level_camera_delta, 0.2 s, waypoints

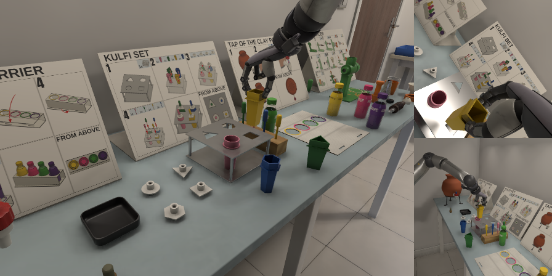R 123 195 624, 0 100 -1, -78 1 62, 28, tips 13 17 104, 20 58 105, 6 58 105, -8 35 47. Base. Camera 399, 1 46 89, 100 -2 0

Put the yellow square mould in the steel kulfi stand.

R504522528501513500485t501515497i499493498m500493498r500499501 B500500501
